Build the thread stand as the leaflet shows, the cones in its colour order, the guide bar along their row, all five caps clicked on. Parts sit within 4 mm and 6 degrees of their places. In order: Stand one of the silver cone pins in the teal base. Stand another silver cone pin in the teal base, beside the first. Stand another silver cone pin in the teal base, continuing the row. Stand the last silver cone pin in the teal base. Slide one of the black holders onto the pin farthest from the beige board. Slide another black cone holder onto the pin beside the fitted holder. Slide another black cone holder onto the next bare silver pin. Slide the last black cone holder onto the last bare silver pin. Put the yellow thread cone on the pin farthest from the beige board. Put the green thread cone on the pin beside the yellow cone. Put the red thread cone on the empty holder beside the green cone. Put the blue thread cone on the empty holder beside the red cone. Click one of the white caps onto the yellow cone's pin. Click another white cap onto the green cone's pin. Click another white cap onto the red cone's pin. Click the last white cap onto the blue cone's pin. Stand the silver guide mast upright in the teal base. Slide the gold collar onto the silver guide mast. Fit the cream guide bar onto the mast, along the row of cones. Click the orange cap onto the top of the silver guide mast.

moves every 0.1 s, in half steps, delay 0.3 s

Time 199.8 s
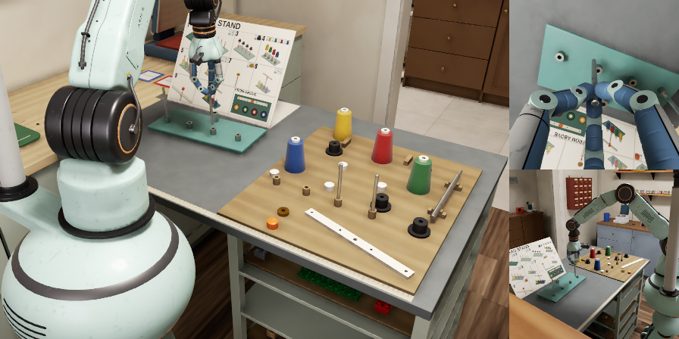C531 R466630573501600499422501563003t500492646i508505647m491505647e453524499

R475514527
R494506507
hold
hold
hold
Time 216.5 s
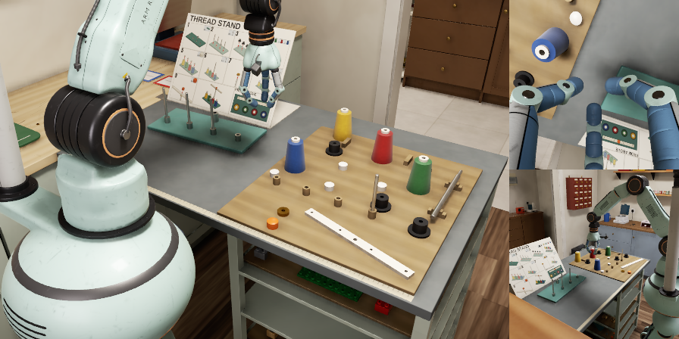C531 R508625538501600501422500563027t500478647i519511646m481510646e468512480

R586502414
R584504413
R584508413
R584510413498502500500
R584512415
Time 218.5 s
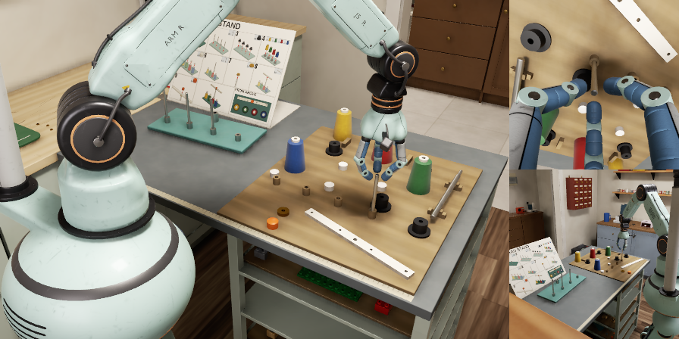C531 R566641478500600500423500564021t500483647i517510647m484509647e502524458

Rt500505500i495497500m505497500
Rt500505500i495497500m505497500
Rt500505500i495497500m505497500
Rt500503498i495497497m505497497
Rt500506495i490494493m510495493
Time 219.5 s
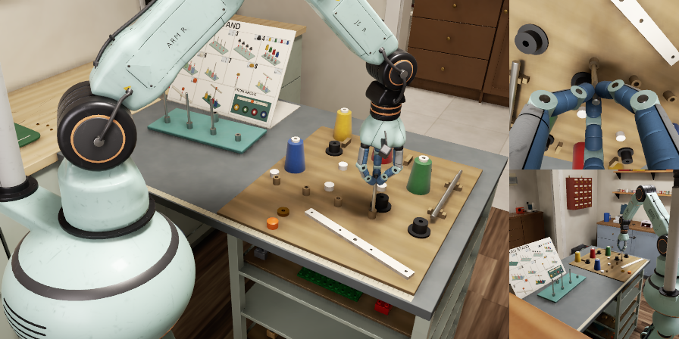C531 R566644478500600500423500564003t500492646i509505647m491504647e503525458

R497440505
R482416523
R463406545
R442422564
R427444581
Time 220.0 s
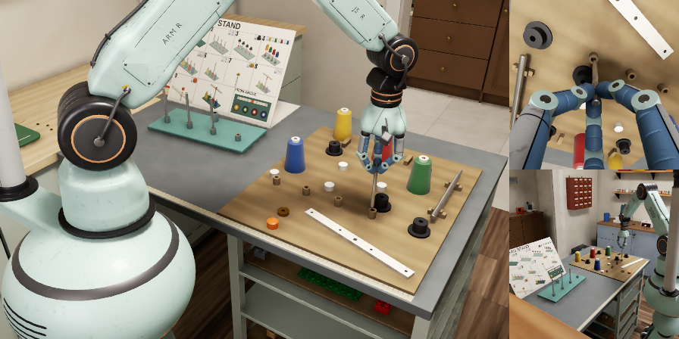C531 R565635479500600500423500564003t500492646i509505646m491504646e500522457

R419464590
R415478591
R411492588
R411498588502498500500
R409504587
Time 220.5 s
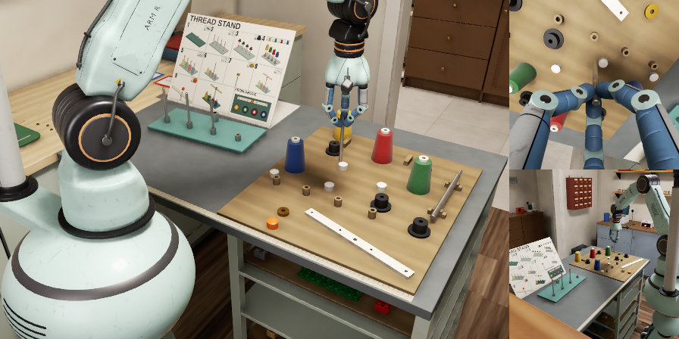C531 R547618499500600500423501564003t500492646i509505646m491504646e484511461

R407508587
R407514587
R410518585
R410522585
R411524588501498502500
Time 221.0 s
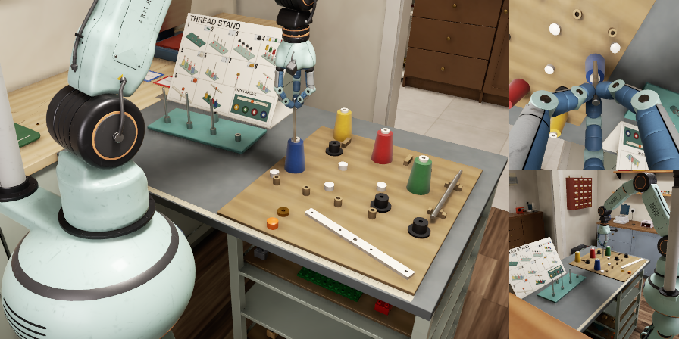C531 R522619523501600500422501563003t500492646i509505646m491504646e472509469

R417528591
R426530595
R435536602
R447540601
R469538585
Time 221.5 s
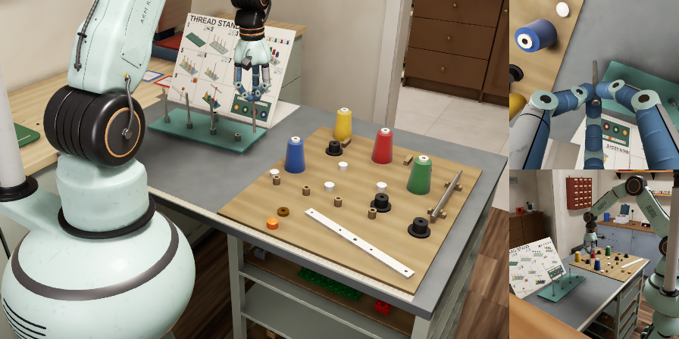C531 R497625547500600499422501562003t500492646i509505646m491504646e465513482

R489534565
R498520533
R502506511
R502500500
hold
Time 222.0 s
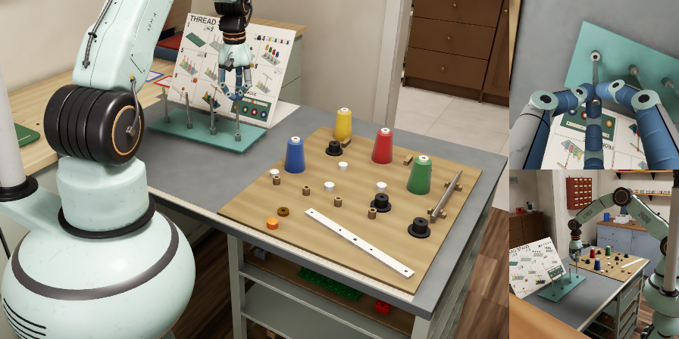C531 R488635570500600499422500562003t500492646i509505646m491504646e463527499

hold
hold
R500502498
R499504494
R498506491502500500500
R498506491i487494493m513495492
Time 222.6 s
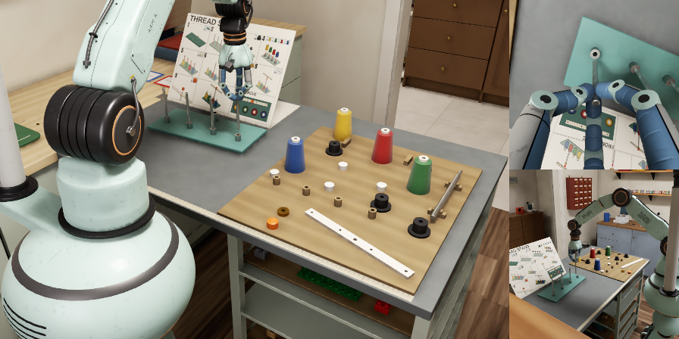C531 R488635570500600500422500562003t500492646i509505646m491504646e463528500

R500506492502500499500
R500506492502500500500
R499504494502500500500
R501506496
R500506500
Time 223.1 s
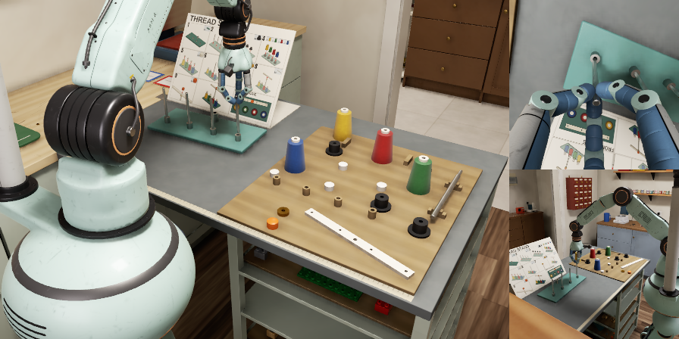C531 R487637568500600502422499562003t500493646i509505646m492505646e463527499

R500506500
R500506500
R500508500
R500500500
Ri487494493m512494494
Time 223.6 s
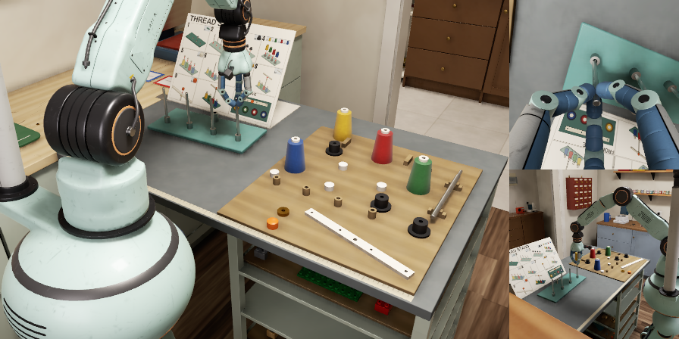C531 R487638567500600502422498562003t500493646i509506646m492505646e463527499

hold
hold
hold
hold
R500494500
R500488502
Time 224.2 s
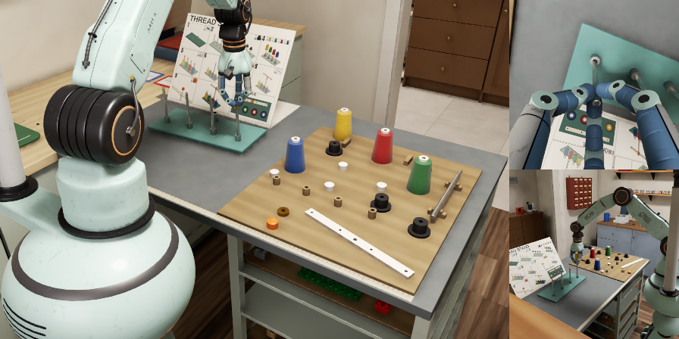C531 R487638567500600502422498562003t500493646i509506646m491505646e463527499

R502486511m513493493
R502488519
R501494515
R501498504
hold
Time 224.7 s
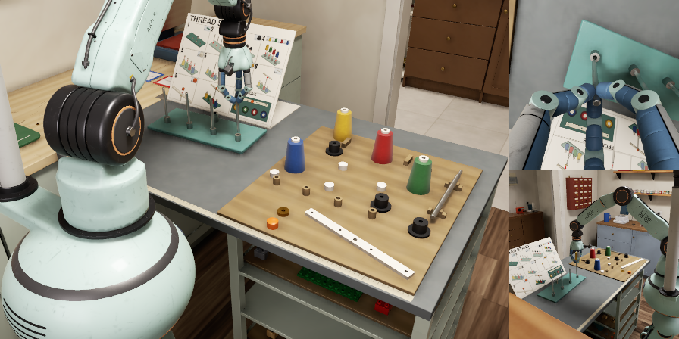C531 R488636569500600502422498562003t500493646i509506646m491505647e463526498

hold
hold
R499502498
R499504494501500502500
R500506492
R500506490
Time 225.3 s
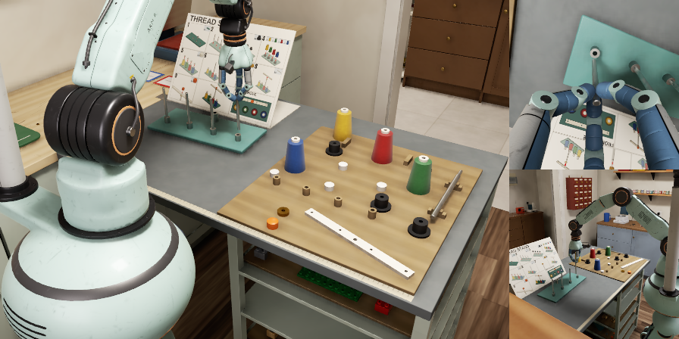C531 R488635570500600502422498562003t500493646i509506647m491505647e463527499

R500506492
R499506494500500502500
R499504496
hold
R500502498
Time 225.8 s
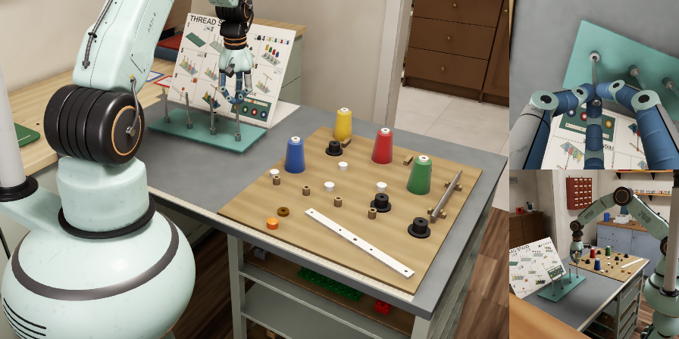C531 R488637568499600503422497562003t500493646i509506647m491505647e464526498

R500504498
R500506500m513494492
R500506500
R500508500
R500508500
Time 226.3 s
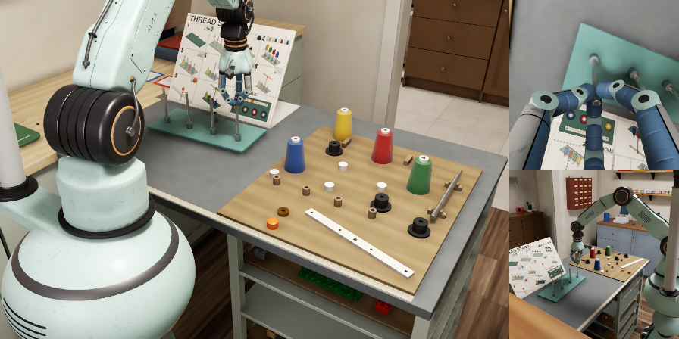C531 R488638567498600503422497562003t500493646i509506647m491505647e464527498

R500508500
R500508500
R500510500
R500508500
R500508500
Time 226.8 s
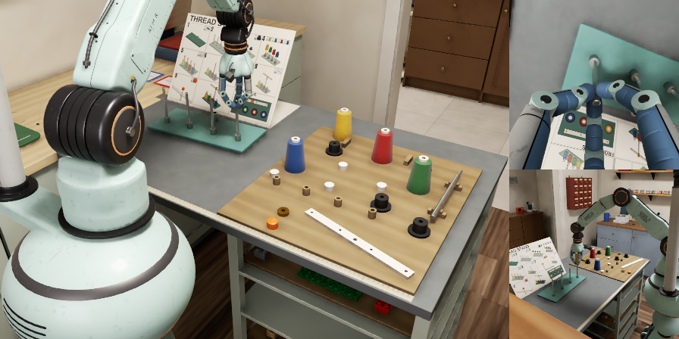C531 R488640567498600503422497562003t500493646i509506647m492505647e464527499

R500506500
R500504500
hold
hold
hold
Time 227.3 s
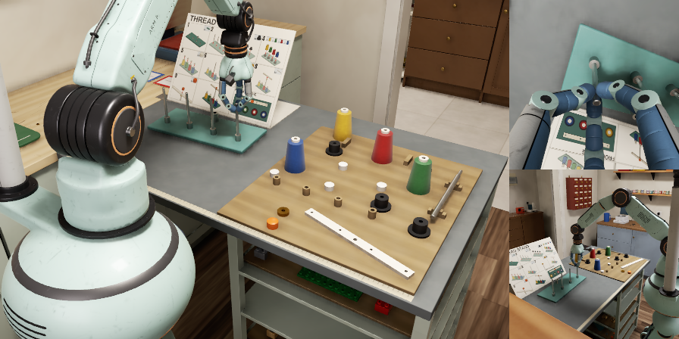C531 R488642567498600503422497562003t500493646i509506647m492505647e464529500

R500498500t500504498i493497496m507497496
R500496500t500501500i499500500m501500500
R500496500t500498500i502501500m498501500
R500494500t500496500i503502500m497502500
R504476499t500488499i509505499m491505499
R513460497t500480500i519510499m482510499
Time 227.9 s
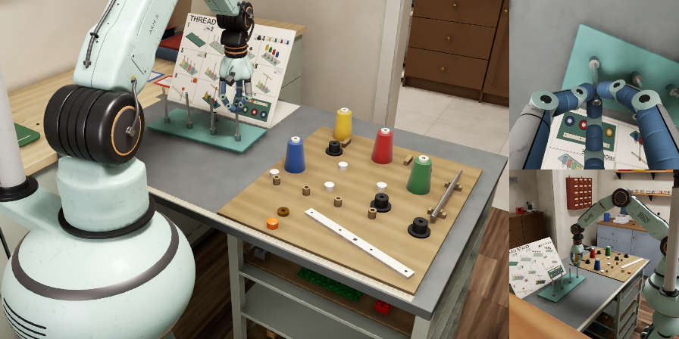C531 R488642567498600503422497562005t500492646i510506647m491506647e464528500

R550468487500498500500t500481500i515508500m484509500
R589488480m490506500
R613506475498496500500
R617514474499494498500
R618522472499494498500
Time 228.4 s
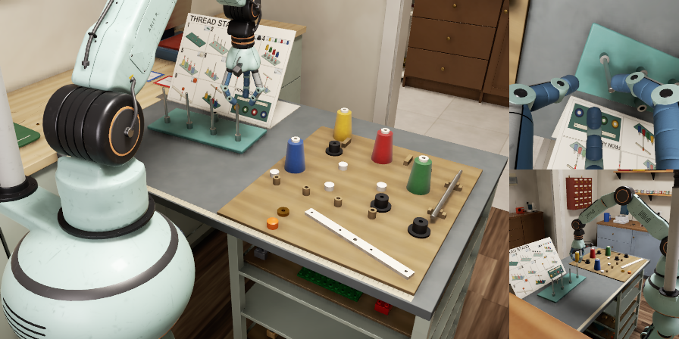C531 R495635566498600503421497562043t500471646i526515646m474515646e466526497

R616526472499494498500
R615532474499492498500
R613538473499492498500
R608546476499494498500
R602554477499496498500
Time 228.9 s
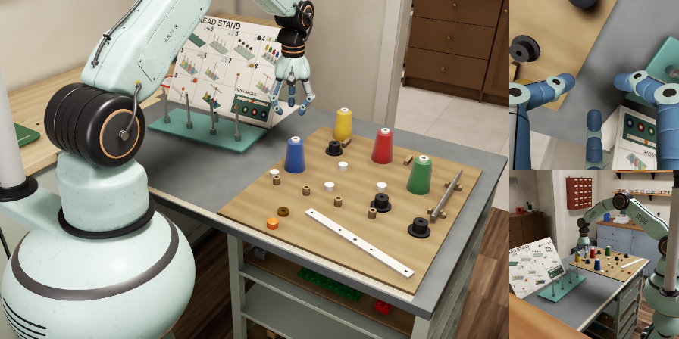C531 R528640558498600501418498557048t500468646i528516646m473516646e482535496

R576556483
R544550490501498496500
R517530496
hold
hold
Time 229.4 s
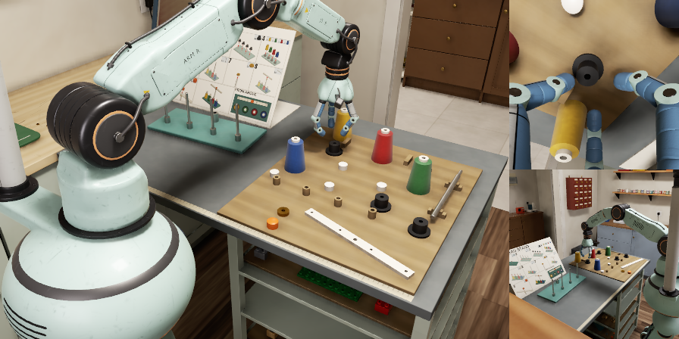C531 R553654553499600500415499553048t500468646i528516646m473516646e498554496

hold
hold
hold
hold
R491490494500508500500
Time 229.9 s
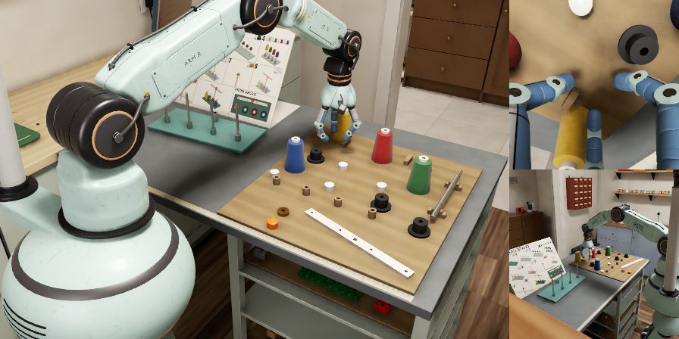C531 R554656552500600500415500553048t500468646i528516646m473516646e499557496

R480482487500518500500
R470484479500530500500
R465494475500540502500
R463502475500546502500
R463506475500546500500
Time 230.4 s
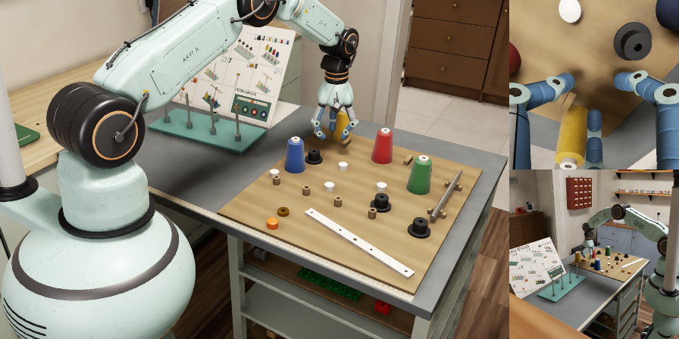C531 R552654550501600501421500561048t500468646i528516646m473516646e498553495

R467510476500538500500
R472514481500528500500
R484510490
R497502497500504502500
hold
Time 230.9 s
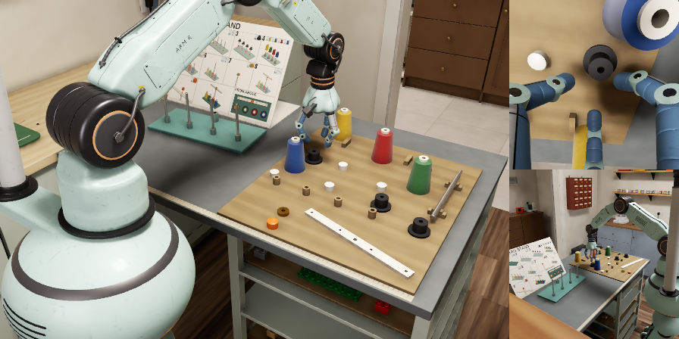C531 R542655543500600500450500586048t500468646i528516646m473516646e493542493

hold
R497490497500504500500
R495482497500512500500
R493496496500516500500
R493514494498516500500
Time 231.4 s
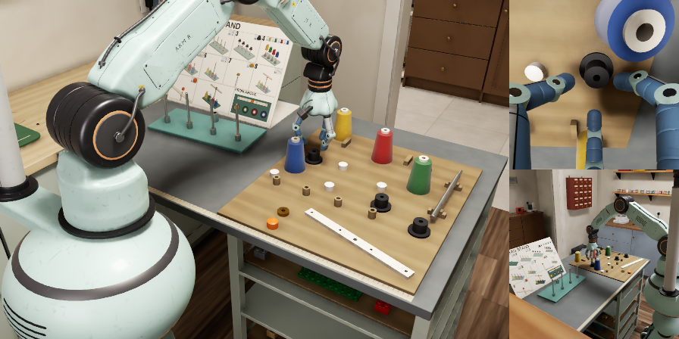C531 R541656543500600500454500589048t500468646i528516646m473516646e493541492

R497514497498512500500
hold
hold
hold
R500518500t500504500i496498500m504498500
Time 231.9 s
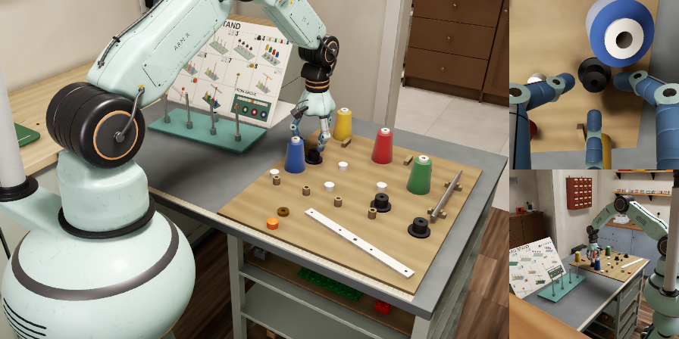C531 R539656542500600500465501594048t500468646i528516646m473516646e492540492

R500534500
R500532500i496498500m504498500
R500522500t500504500i496498500m504498500
R500512500i496498500m503498500
R500504500t500504500i496498500m503498500
Rt500504500i496497500m504497500
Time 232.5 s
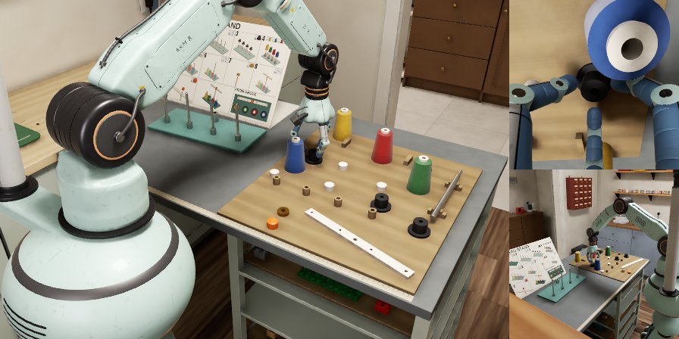C531 R539662542500600499465501594040t500472646i524514646m476514646e493543493

Ri496497500
Rt500504500i496497500m504498500
Rt500504500i499500500m501499500
Rt500503499i494497498m505497498
Rt500507496i488493494m512493494
